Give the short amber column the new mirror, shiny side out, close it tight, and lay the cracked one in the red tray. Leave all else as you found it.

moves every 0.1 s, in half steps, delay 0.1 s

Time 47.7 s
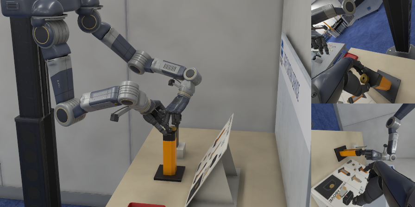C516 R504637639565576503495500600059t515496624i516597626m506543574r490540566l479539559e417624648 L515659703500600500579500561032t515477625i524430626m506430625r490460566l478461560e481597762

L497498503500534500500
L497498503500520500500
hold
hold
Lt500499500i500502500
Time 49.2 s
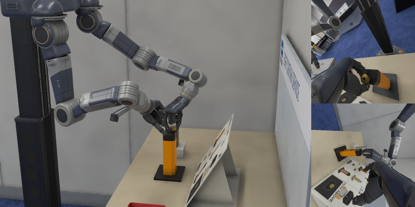C516 R504637639565576503495500600059t515496624i516597626m506543574r490540566l479539559e417624648 L515659703500600500591500542023t516475624i524437626m506436625r490460564l479461557e484594757

L498498500500490500500t500487497i499508498m500506498r500500497l501499497
L498498500500476500500t500486497
L498500500500450500500t501486497r500500497l500500498e478524545
L498500500500420500500r500499497l500500498
L497500503500402500500t503485496m499507497l500500498
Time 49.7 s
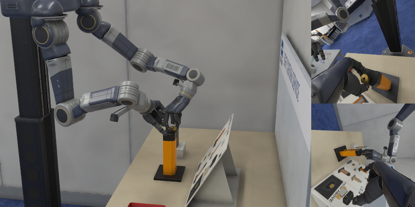C516 R504637639565576504495500600059t515496624i516597626m506543574r490540566l479539559e417624648 L515659703500600500575500566023t514474624i525438626m507436625r490460560l479461554e481597763

L497500503500396498500t503484496i498509497r500499498l500499498
L497500503502394500500t504482495m499508496r500499498
L497500503502392500500i498510497l500499499e401556523
L498500500500392500500t506483496m500509497l500499499
L496500501500394498500r499499499
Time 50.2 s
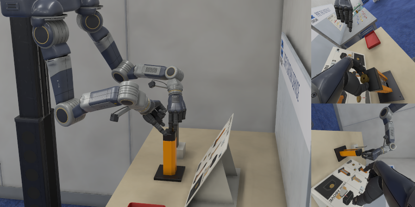C516 R504637639565576504495499600059t515496624i516597626m506543574r490540566l479539559e417624648 L515659703500600500486500599022t513473624i525438626m506436625r490459557l479459552e458614776

L497500503502394500500
L496500501502396500500
L496500501502398500500e444520448
L494500501502398500500e466512449
L494502501502400500500e499504457
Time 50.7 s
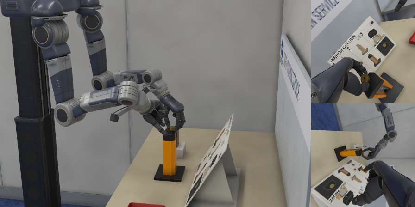C516 R504637639565576503495500600059t515496624i516597626m506543574r490540566l479539559e417624648 L516659703499600499410500544022t515473624i525437626m506436626r490458556l478459551e435624766

L494502501504402499500i497512496m500509496r500499499
L494502501502400501500
L494502501502398501500
L494500500502394501500
L494500500502392501500
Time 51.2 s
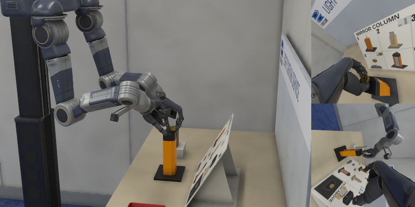C516 R504637639565576503495500600059t515496624i516597626m506543574r490540566l479539559e417624648 L516659703500600499412500452022t516473624i524437626m506436625r490457556l478459551e444622756

L494500500502394501500
L494500500502394501500
L494498500500400502500
L494498500500418502500
L494498500500440502500
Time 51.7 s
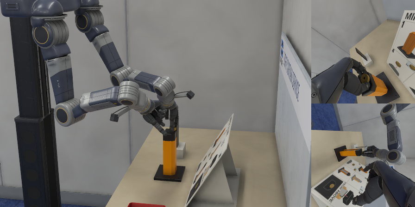C516 R504637639565576503495500600059t515496624i516597626m506543574r490540566l479539559e417624648 L516659703501600500490500401022t516473625i524437626m506436625r490457556l478459551e460612736

L496498499500460502500
L496500499499476502500
Le500492485
L496500499500498500500
hold
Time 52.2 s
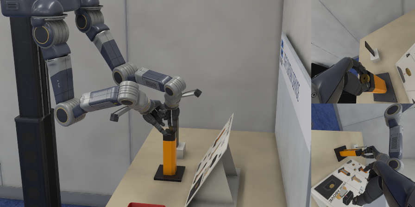C516 R504637639565576503495500600059t515496624i516597626m506543574r490540566l479539559e416624648 L516659703500600500517500402022t517473625i524437626m506436625r490457556l478459551e464606729

hold
L498498500500500500500t501483495m500507497
hold
hold
hold
L498498500500500500500
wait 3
L496500501498504500500t501486496i498511496m499507498
L496500499498510500500t500494499i499505499m500503499
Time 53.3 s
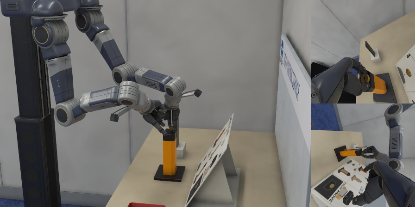C516 R504637639565576503495500600059t515496624i516597626m506543574r490540566l479539559e417624648 L516659703501600501518500402022t516473624i524437626m507436625r490457556l478459551e464606728

L496500499500520502500t500501500i500499500m500499500
L496500499500532502500t500502500i500498500m501498500
L496500499498562500500t499503500i500497500m500497500
L498500500498592500500t499504500i500497500m500496500
L499500502500604500500t499502500i499495499m500495500r500501504l500500502
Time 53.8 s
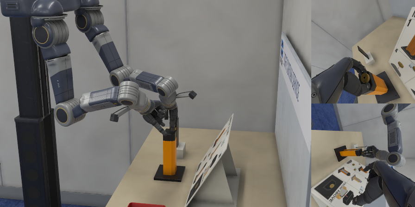C516 R504637639565576504495499600059t515496624i516597626m506543574r490540566l479539559e417624648 L515659703500600500481500402029t516476625i524432626m507433625r490457556l478459551e460611733

L499500502500606498500l500501503
L497500503500606498500t499499500i499498500m500499500r500502507l501502506
L497500503500606500500
L498500500500606500500i500501500r500500504l500500503
L498498500500606500500r500500502l500500502
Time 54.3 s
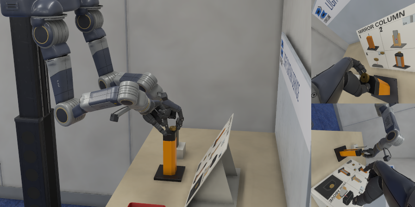C516 R504637639565576504495500600059t515496624i516597626m506543574r490540566l479539559e417624648 L515659703499600500404499473033t515477625i523429626m507429625r490459563l479461557e440623756

L499498502500602498500r500500502l500500502e443510535
L500500502498598499500e469504533
L500500502498596499500e498498533
L501500504498596500500r500501501
L499502504500600500500e551488537
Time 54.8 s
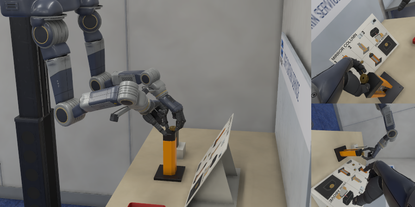C516 R504637639565576504495500600059t515496624i516597626m506543574r490540566l479539559e417624648 L515659703500600500421500562033t515477625i523429625m507429625r490459565l478461559e434624765

L499502502500604500500
L499500504499604502500
L499498504499606502500
L499498504499608502500
L500498502499606502500
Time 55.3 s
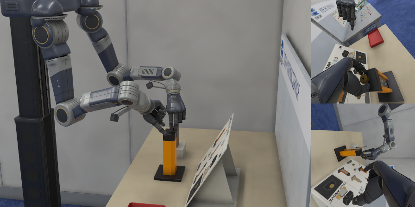C516 R504637639565576503495500600059t515496624i516597626m506543574r490540566l479539559e417624648 L515660703501600501509499600033t515477625i523429625m507429625r490460566l478461559e458615773

L500496500499606502500e612426472
L498496500500606502500
L500494502500592502500
L498494500500572502500
L498496500500550500500
